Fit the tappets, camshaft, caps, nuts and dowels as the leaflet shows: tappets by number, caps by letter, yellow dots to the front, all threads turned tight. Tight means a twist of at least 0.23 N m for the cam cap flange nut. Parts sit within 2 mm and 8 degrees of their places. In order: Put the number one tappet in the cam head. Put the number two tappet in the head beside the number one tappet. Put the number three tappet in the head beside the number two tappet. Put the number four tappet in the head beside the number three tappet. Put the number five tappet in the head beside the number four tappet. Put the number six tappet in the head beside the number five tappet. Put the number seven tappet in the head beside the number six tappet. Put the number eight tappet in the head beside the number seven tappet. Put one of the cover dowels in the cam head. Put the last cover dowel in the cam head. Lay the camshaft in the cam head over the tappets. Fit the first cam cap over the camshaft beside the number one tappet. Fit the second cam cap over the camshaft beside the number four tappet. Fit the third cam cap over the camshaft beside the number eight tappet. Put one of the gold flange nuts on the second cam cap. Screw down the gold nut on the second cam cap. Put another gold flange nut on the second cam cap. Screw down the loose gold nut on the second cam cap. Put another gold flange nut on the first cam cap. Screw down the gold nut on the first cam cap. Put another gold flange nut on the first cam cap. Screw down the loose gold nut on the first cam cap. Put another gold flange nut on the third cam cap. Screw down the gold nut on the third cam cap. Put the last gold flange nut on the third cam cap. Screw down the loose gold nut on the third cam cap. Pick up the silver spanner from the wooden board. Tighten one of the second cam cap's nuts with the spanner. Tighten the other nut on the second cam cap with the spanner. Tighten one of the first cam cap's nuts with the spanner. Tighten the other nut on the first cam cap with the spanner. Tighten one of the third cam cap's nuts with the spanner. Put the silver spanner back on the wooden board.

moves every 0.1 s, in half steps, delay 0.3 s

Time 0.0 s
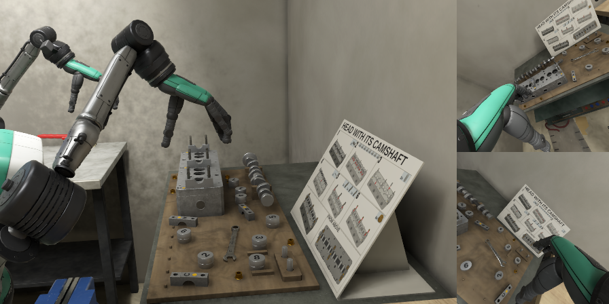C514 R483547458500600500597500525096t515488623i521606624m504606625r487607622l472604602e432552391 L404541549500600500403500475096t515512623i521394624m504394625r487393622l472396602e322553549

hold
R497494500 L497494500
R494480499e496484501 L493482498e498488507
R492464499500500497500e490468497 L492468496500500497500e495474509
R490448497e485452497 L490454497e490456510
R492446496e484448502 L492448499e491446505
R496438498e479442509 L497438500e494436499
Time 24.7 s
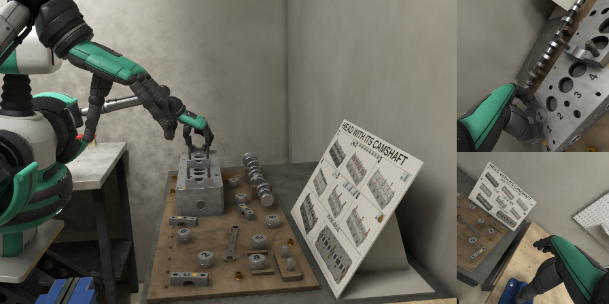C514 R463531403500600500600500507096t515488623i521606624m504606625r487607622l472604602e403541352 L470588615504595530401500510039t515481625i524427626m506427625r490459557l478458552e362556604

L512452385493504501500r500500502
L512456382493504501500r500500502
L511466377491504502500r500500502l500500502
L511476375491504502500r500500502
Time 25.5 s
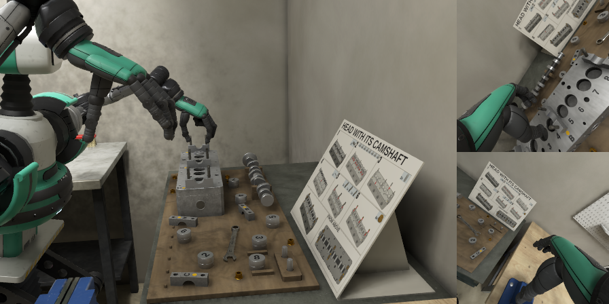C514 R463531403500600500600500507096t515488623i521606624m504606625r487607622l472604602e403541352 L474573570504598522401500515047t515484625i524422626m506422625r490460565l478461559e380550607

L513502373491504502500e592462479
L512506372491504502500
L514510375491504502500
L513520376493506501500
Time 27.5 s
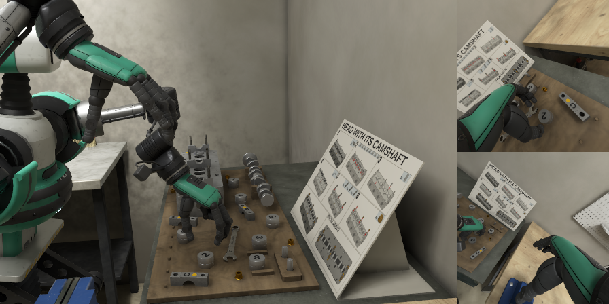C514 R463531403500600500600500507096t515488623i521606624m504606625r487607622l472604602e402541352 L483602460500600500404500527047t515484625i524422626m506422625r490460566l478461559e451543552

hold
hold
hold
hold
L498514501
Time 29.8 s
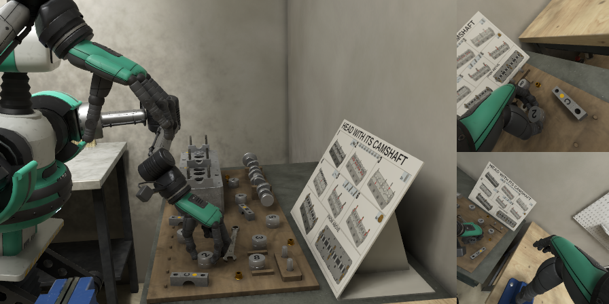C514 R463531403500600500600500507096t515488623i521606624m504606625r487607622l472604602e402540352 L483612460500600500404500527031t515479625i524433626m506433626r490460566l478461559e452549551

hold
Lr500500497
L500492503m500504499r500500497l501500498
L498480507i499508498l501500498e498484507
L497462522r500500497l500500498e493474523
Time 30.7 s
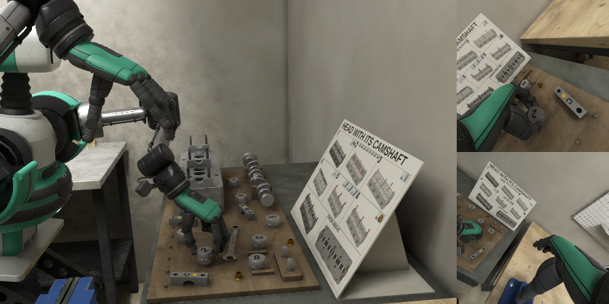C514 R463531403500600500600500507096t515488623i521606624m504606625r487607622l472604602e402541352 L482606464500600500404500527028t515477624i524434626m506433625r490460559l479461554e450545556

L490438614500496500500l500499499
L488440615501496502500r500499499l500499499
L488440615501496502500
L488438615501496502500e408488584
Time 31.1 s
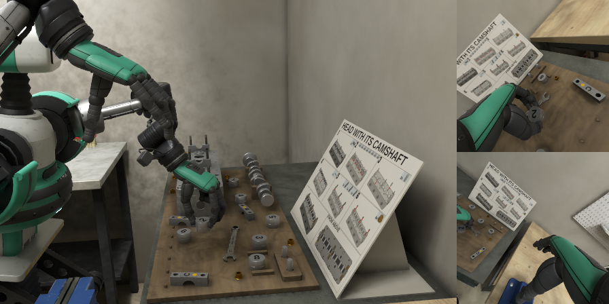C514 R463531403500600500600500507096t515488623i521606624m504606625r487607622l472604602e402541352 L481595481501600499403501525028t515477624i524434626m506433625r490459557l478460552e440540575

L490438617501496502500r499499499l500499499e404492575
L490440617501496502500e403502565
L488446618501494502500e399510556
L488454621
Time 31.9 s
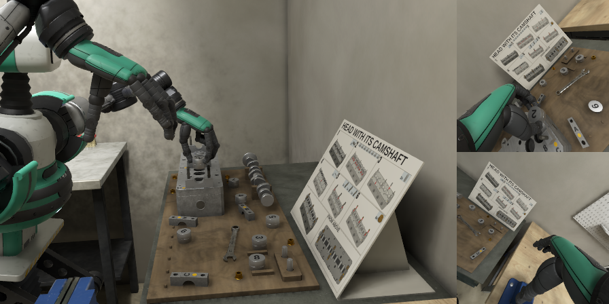C514 R463531403500600500600500507096t515488623i521606624m504606625r487607622l472604602e402541352 L477573529501600500402501519028t515477624i524434626m506433625r489457556l478458551e402542603

L488498628501496502500
L488502628501496502500
L488506628500494500500
L489516625e445522497
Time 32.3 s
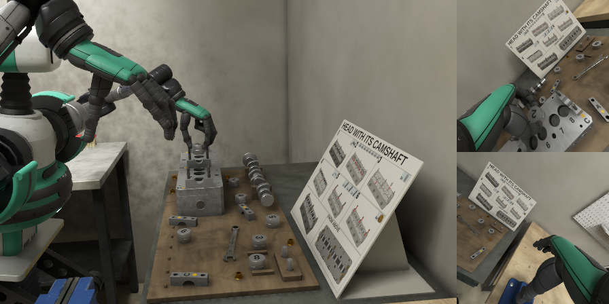C514 R463531403500600500600500507096t515488623i521606624m504606625r487607622l472604602e402541352 L475572555500600500401501515028t515477624i524434626m506433625r489457556l478458551e383548607

L489526623500496500500e454520496
L490536617501496502500e461518495
L490544614503494500500e466512496
L489548600e475510497
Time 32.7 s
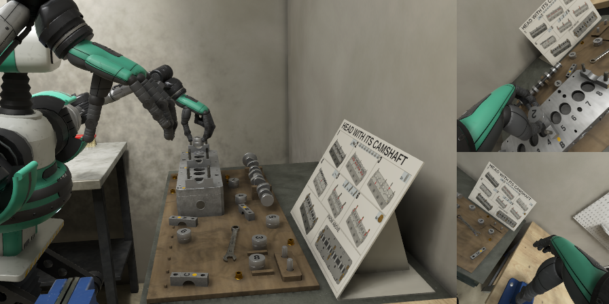C514 R463531403500600500600500507096t515488623i521606624m504606625r487607622l472604602e403541352 L473575584500600499401500512028t515477624i524434626m506433625r489457556l478458551e371553606

L493544582e482506496
L495534555500498500500e489504499
L498524530e493502501
L500512510e496502501
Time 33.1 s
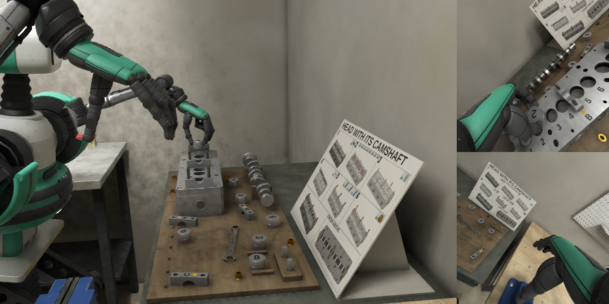C514 R463531403500600500600500507096t515488623i521606624m504606625r487607622l472604602e402541352 L471583603500600500400500510028t515477624i524434626m506433625r489457556l478458551e366555605

L500504503e497500500
Le497502500
hold
hold
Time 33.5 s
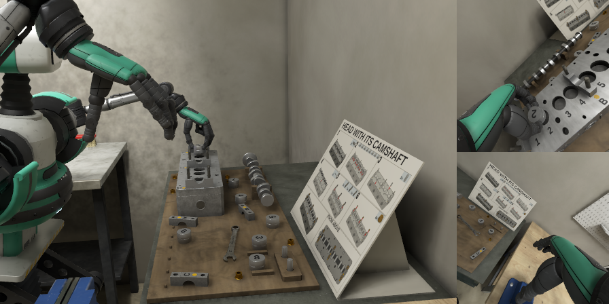C514 R463531403500600500600500507096t515488623i521606624m504606625r487607622l472604602e402541352 L471588609500600500400500509028t515477624i524434626m506433625r489457556l478458551e365555605

hold
hold
L500508497
L500516497
L500518500
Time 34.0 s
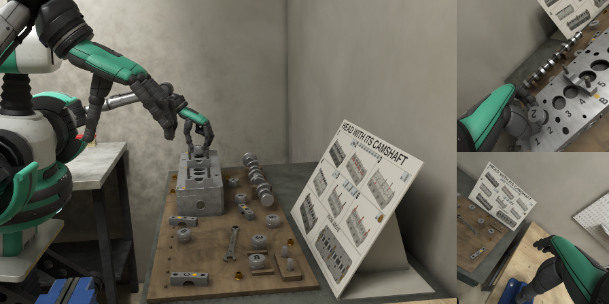C514 R463531403500600500600500507096t515488623i521606624m504606625r487607622l472604602e403541352 L471588609500600500400500509028t515477624i524434626m506433625r489457556l478458551e365555605

L500512500500498500500
L500506500499486498500t503484497
L500504500499476498500
L500502500500466500500
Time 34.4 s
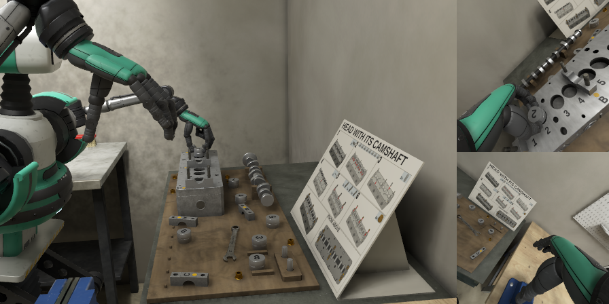C514 R463531403500600500600500507096t515488623i521606624m504606625r487607622l472604602e403541352 L471591608500600500400500508028t515477624i524434626m506433625r489457556l478458551e365555605

L500502500500466500500
L500506500
L500508500502498499500
L499508498501510502500
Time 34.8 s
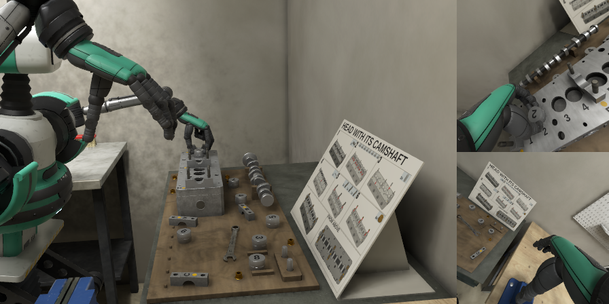C514 R463531403500600500600500507096t515488623i521606624m504606625r487607622l472604602e403541352 L471592608500600500401500488028t516477625i524434626m506434625r489457556l478458551e363555605

L500506500500514500500
L502502499500510500500
hold
hold
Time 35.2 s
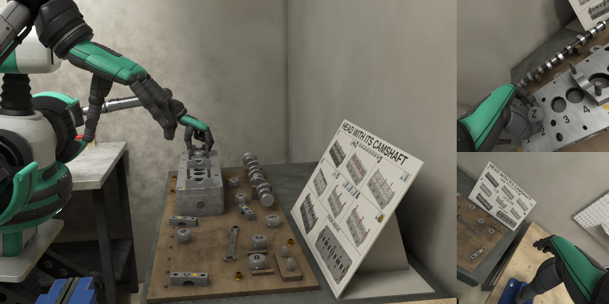C514 R463531403500600500600500507096t515488623i521606624m504606625r487607622l472604602e403541352 L471593608500600500400500491028t516477625i524434626m506434625r489457556l478458551e363555605

hold
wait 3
Lt501484496
hold
hold
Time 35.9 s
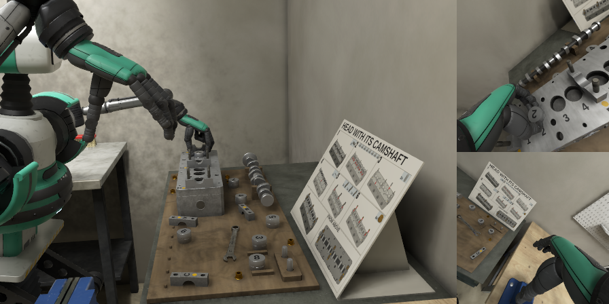C514 R463531403500600500600500507096t515488623i521606624m504606625r487607622l472604602e403541352 L471594608500600500400500492028t516477625i524434626m506434625r489457556l478458551e363555605

Lt501492498i500505499m500503499
L500498497t501500500i500500501m500501500
L500496497t500501500i500499500m500499500
L500494497t500501500i499498500m500498500
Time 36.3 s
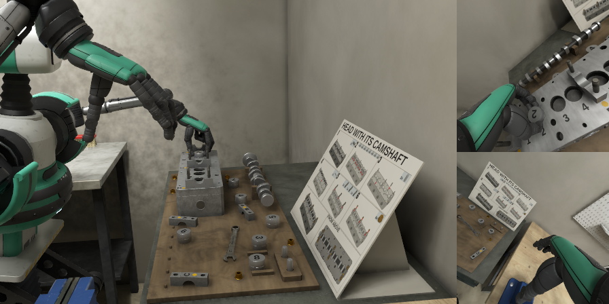C514 R463531403500600500600500507096t515488623i521606624m504606625r487607622l472604602e402541352 L471593608500600500400500492028t516477625i524434626m506434625r489457556l478458551e363555605

L501484494t500501500i500498499m500497500
L503472488t500502500i500496500m500497500
L510458467t500507500i500490500m500492500r500501502l500501501
L520450444t500505500i500491500m500492500r500502506l501502505
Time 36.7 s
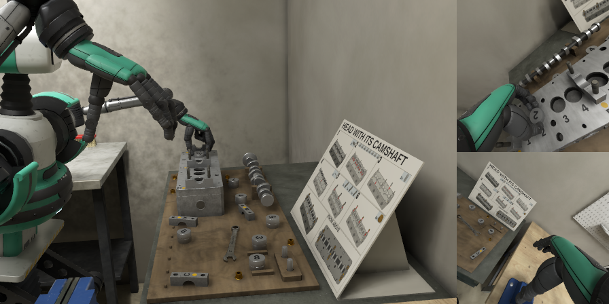C514 R463531403500600500600500507096t515488623i521606624m504606625r487607622l472604602e402541352 L471592608501600500400501492032t516479625i524432626m506432625r489457556l478458551e363555605

L529448417i500494499r500501505l501502504
L536450396l501501506
L540456385r501502503
L542464381r501502504l501501504
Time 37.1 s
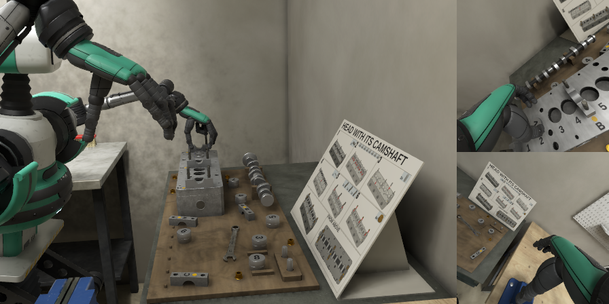C514 R463531403500600500600500507096t515488623i521606624m504606625r487607622l472604602e402541352 L475583597501600500400501492047t515485625i524423626m506423625r490459561l478460555e368553606

L542476378t500499500l500500502
L541488377l500500501e592474497
Re493496501 L541498374r500499501e594468488
L543502373e601466480
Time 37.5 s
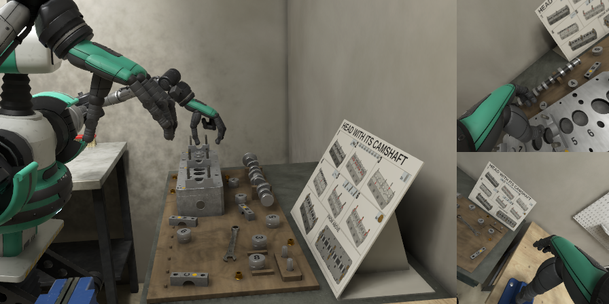C514 R463531403500600500600500507096t515488623i521606624m504606625r487607622l472604602e403541352 L484575570500600500400500493047t515484625i524422625m506422625r491461565l479461559e384549607

L544508374e606468471
L544510374
L542518378
L540526378
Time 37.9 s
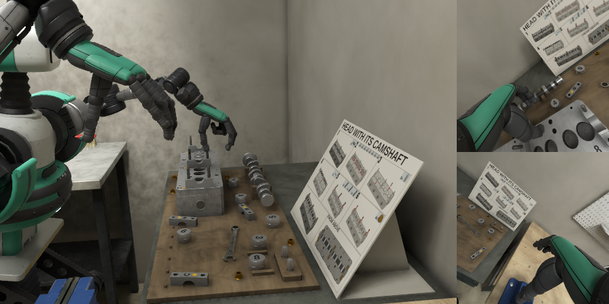C514 R463531403500600500600500507096t515488623i521606624m504606625r487607622l472604602e402540352 L492576544500600500400500493047t516484625i524422625m506422625r491460566l479461560e404543603

L539538381
L540546382e592494426
L540552385e584500422
L540554385e579504413
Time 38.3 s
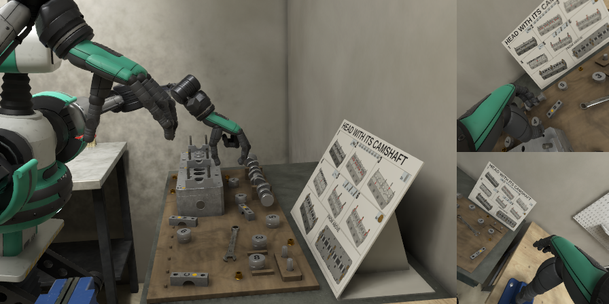C514 R463531403500600500600500507096t515488623i521606624m504606625r487607622l472604602e402540352 L499581522500600500400500493047t516484625i524422625m506422625r491460566l479461560e425540591

L539556384
L538554387
L534548397
L531542413
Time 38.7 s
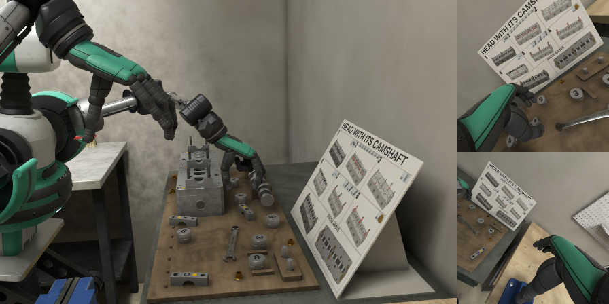C514 R463531403500600500600500507096t515488623i521606624m504606625r487607622l472604602e402540352 L507592499500600500400500493047t516484625i524422625m506422625r491460566l479461560e442540573

L523530439e525514440
L515520461e513506462
L508508484
hold
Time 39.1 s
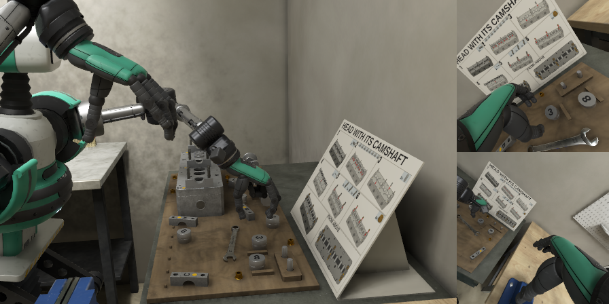C514 R463531403500600500600500507096t515488623i521606624m504606625r487607622l472604602e402540352 L513601480499600500400499493047t516484625i524422625m506422625r491460566l479461560e451545556

hold
hold
L500500500
hold
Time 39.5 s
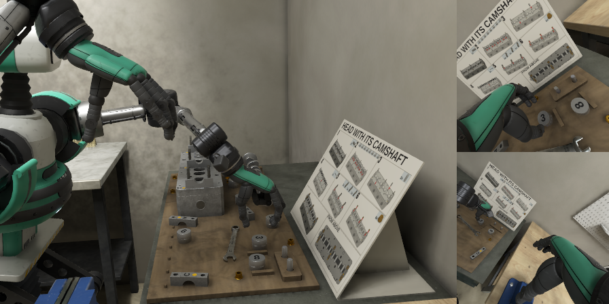C514 R463531403500600500600500507096t515488623i521606624m504606625r487607622l472604602e402540352 L514602478500600500400500493047t516484625i524422625m506422625r491460566l479461560e451545553

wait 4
L498498501
hold
hold
hold
L498514501
L496532501
L496546501
L497544500
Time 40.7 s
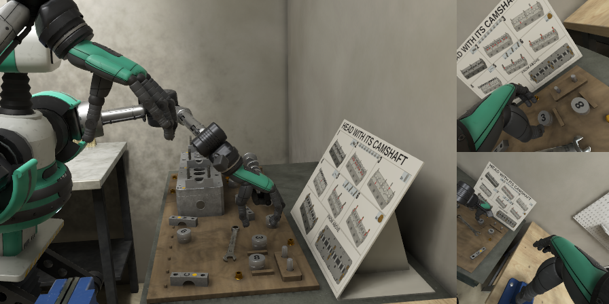C514 R463531403500600500600500507096t515488623i521606624m504606625r487607622l472604602e402540352 L514602478500600500400500493047t516484625i524422625m506422625r491460566l479461560e451545554

L500536500
L500522500
hold
hold
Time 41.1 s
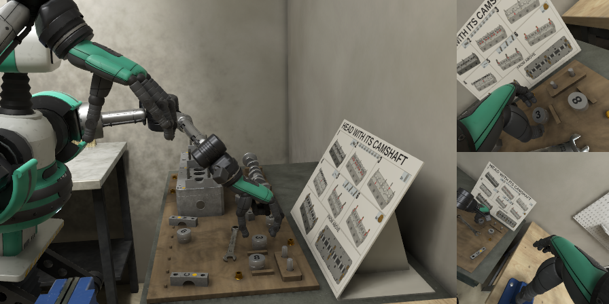C514 R463531403500600500600500507096t515488623i521606624m504606625r487607622l472604602e402540352 L513610478500600500400500493047t516484625i524422625m506422625r491460566l479461560e451550553

hold
L500500500t499495500i500505500m500505500
hold
Lt500495500i500505500m500505500
Lt500495500i500505500m500505500
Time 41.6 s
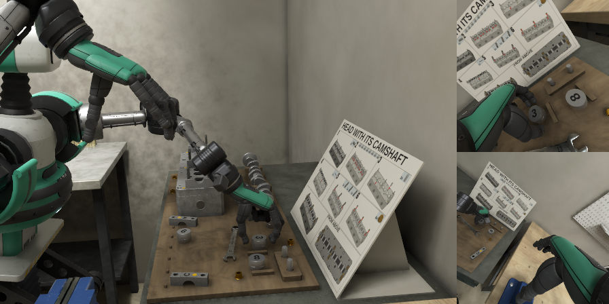C514 R463531403500600500600500507096t515488623i521606624m504606625r487607622l472604602e402540352 L513612478500600500400500493046t516484625i524422625m506423625r491460566l479461560e452550553

Lt500495500i500504500m500505500
Lt500495500i500504500m500505500
Lt500500499i500505500m500505500
Lt500498499i499500500m500501500
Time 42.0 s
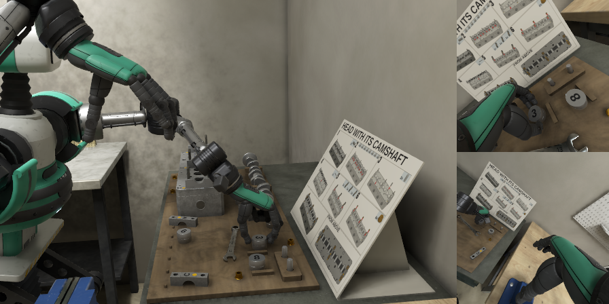C514 R463531403500600500600500507096t515488623i521606624m504606625r487607622l472604602e402540352 L513613478500600500400500493032t515477625i524430625m506431625r491460566l479461560e452550553

Lt501491498i499501499m500503498
Lt501485497i499503499m500504498r499500497l500500497
Lt501483496i500506498m500507497l501500497
Li500507499r500500497
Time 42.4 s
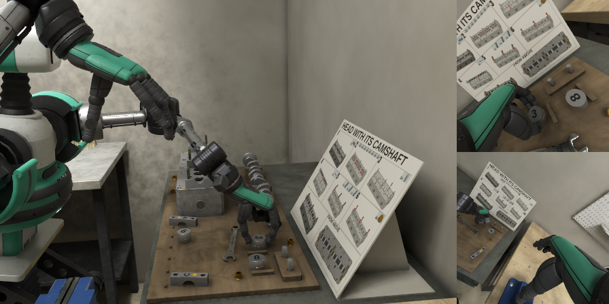C514 R463531403500600500600500507096t515488623i521606624m504606625r487607622l472604602e402540352 L513613478500600500400500493031t515478624i523432625m506432626r491460566l479461560e452550553

L500492503r500500497l501499498
L498478507l501499498
L492462519r500500497l500500498e493476521
L485450537500502500500r500499497l500500498e485468539
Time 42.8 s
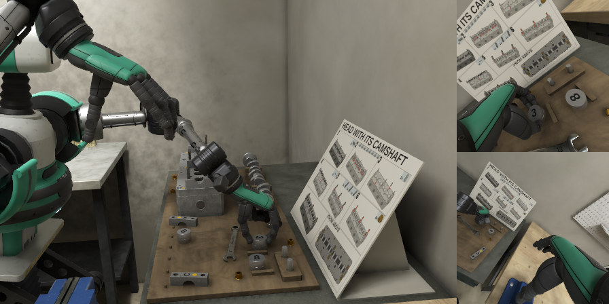C514 R463531403500600500600500507096t515488623i521606624m504606625r487607622l472604602e402540352 L513613478500600500400500493028t515475624i524431625m506432625r490460562l479461557e451550553

L477442558
L470438579500504500500r500499498l500499498
L464436594
L463434602501504502500e438476593
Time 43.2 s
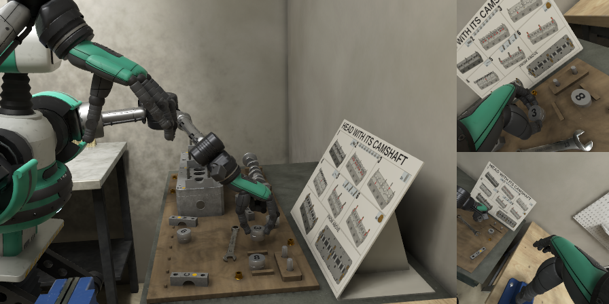C514 R463531403500600500600500507096t515488623i521606624m504606625r487607622l472604602e402540352 L511603485500600500400500494028t515475624i524431625m506432625r490459558l479460553e449545561

L463436602501504502500r500499499l500499499e430476590
L463434602501506502500e426478580
L461436603
L461438603500504503500t501486497i499507498r499499499l500500499
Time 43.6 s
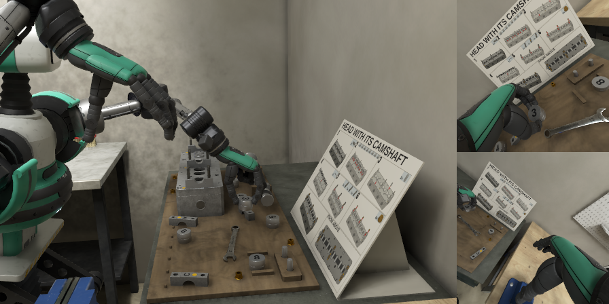C514 R463531403500600500600500507096t515488623i521606624m504606625r487607622l472604602e402540352 L505592502501600500400501496028t515475624i524431625m506432625r490459557l478459552e437540579

L461446606500504503500
L461454609501504502500
L459466613501504502500
L457476614500506500500
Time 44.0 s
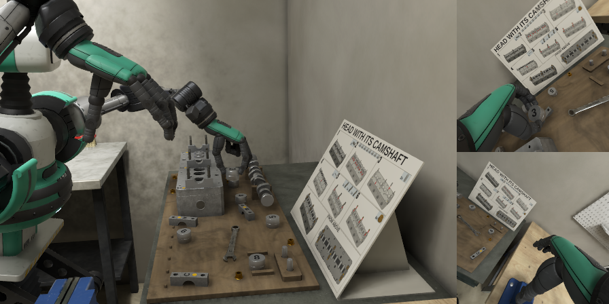C514 R463531403500600500600500507096t515488623i521606624m504606625r487607622l472604602e402540352 L496578526501600500400501499028t515475624i524432625m506432625r490458556l478458551e420539594

L457484617
L455488618501504502500
L455490618501504502500
L457492617501506502500
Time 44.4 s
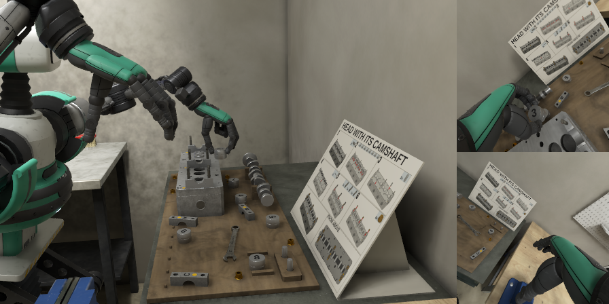C514 R463531403500600500600500507096t515488623i521606624m504606625r487607622l472604602e402540352 L489573546501600500400501502028t515475624i524432625m506432625r490458556l478458551e400544604

L458500616
L459512613498504501500
L463530602500504500500e432526497
L467548589501504502500e444526496
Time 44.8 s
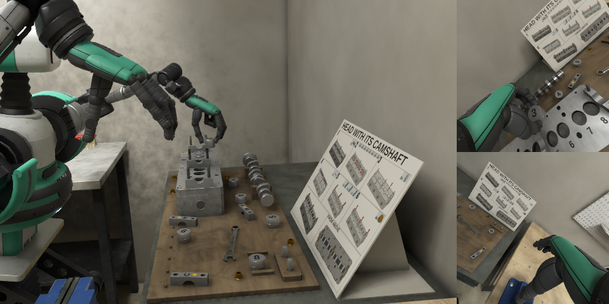C514 R463531403500600500600500507096t515488623i521606624m504606625r487607622l472604602e402540352 L481571570501600500400501506028t515475624i524432625m506432625r490458556l478458551e381549607

L476558567e455522494
L484554545500502500500e465512494
L490546523e478506497
L495530509e489502499
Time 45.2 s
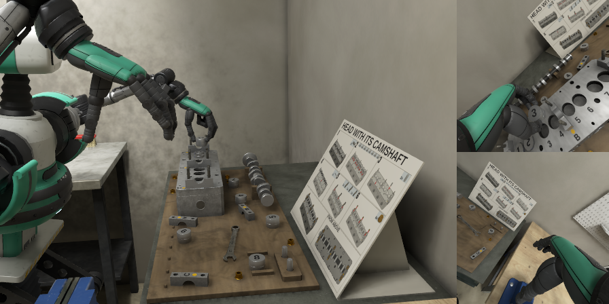C514 R463531403500600500600500507096t515488623i521606624m504606625r487607622l472604602e402541352 L474579590500600500400500508028t515475624i524432625m506432625r490458556l478458551e369554606

L498514501e494500499
L502508499e498500501
L502502499e498502501
Le500502500
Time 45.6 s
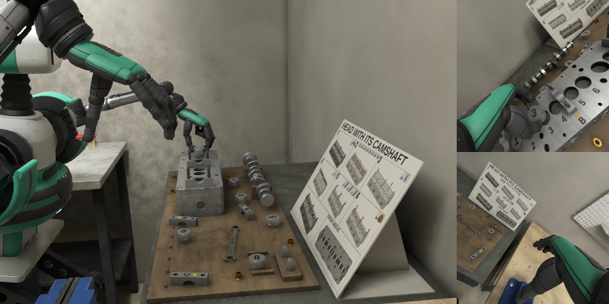C514 R463530403500600500600500507096t515488623i521606624m504606625r487607622l472604602e402540352 L472587595500600500400500509028t515475624i524432625m506432625r490458556l478458551e365554605

hold
hold
hold
L497508502492500499500
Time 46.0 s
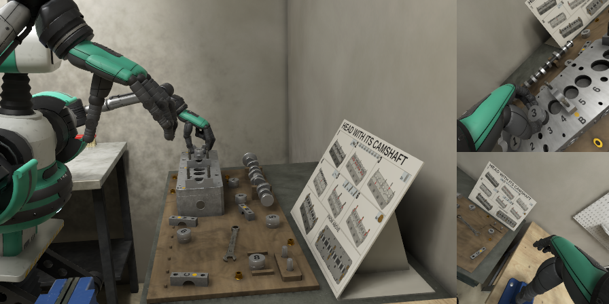C514 R463531403500600500600500507096t515488623i521606624m504606625r487607622l472604602e402541352 L472588595500600500400500509028t515475624i524432625m506432625r490458556l478458551e366555605

L495516504485500497500
L495516504486500498500
L497510500494498499500
L500506500499488498500
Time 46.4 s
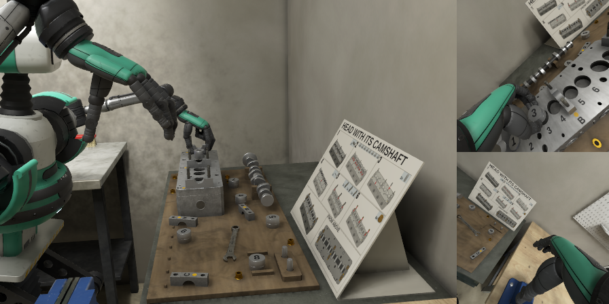C514 R463531403500600500600500507096t515488623i521606624m504606625r487607622l472604602e402541352 L472589595501600495400501509028t515475624i524432625m506432625r490458556l478458551e364555605

L500506500500476500500
L499504498500466500500
L499504498500464500500
L499504498
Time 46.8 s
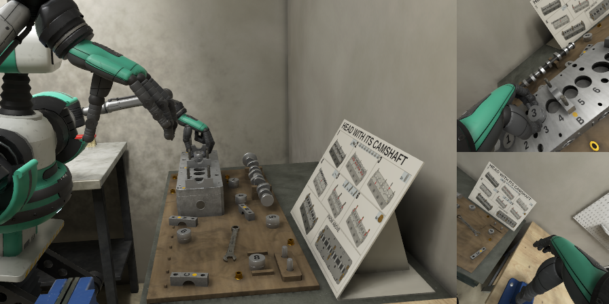C514 R463531403500600500600500507096t515488623i521606624m504606625r487607622l472604602e402541352 L471591595502600492400502501028t515475624i524432625m506432625r490458556l478458551e363555605

L500506500500498500500
L502508499500512500500
L502508499500516500500
hold
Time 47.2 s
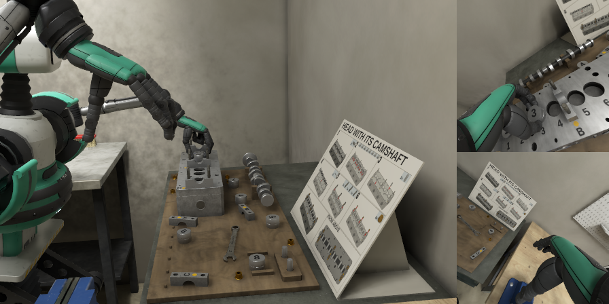C514 R463531403500600500600500507096t515488623i521606624m504606625r487607622l472604602e402541352 L471592595503600493401502486028t514475624i524432625m506432625r490458556l478458551e362555604

hold
hold
hold
hold
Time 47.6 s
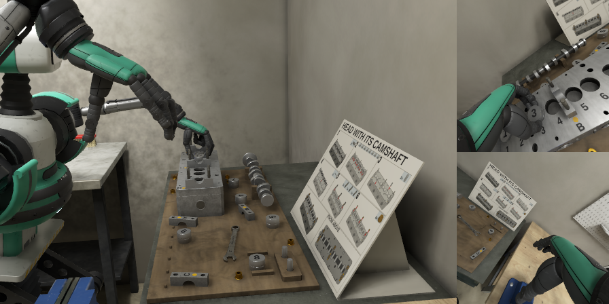C514 R463531404500600500600500507096t515488623i521606624m504606625r487607622l472604602e402541352 L471593595503600493400502493028t514475624i524432625m506432625r490458556l478458551e362555604

L500500497
hold
hold
hold
Lt501492498i499503499m500503499
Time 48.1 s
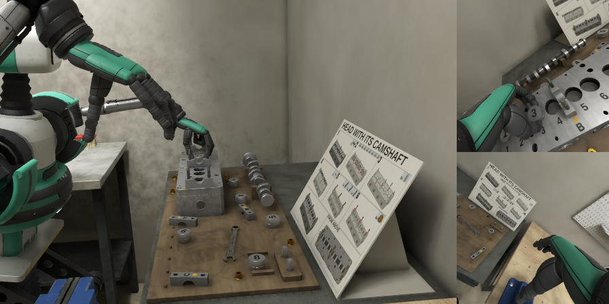C514 R463531404500600500600500507096t515488623i521606624m504606625r487607622l472604602e402541352 L471593595503600493400502493028t514475624i524432625m506432625r490458556l478458551e362555604

Lt501500500i500500501m500501500
L499498498t500501500i500499500m500499500
L500494500t500501500i500498500m500498500
L500482500t500502500m500498500
L500466500t500503500i500497500m500497500
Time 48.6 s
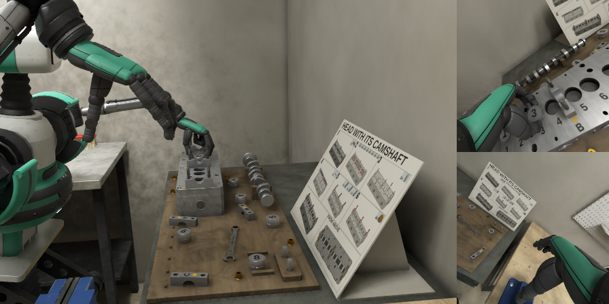C514 R463531403500600500600500507096t515488623i521606624m504606625r487607622l472604602e402541352 L472593594503600493400502493031t514477625i524431626m506431625r490458556l478458551e362555604

L502448496t500507500i500493500m500493500r500502503l500501501e511502504
L505434491501494502500r500502506l501502505e522498506
L519430475501484502500t501504500r500501505l501501504e537492509
L532440457501472502500r500500503l500500504
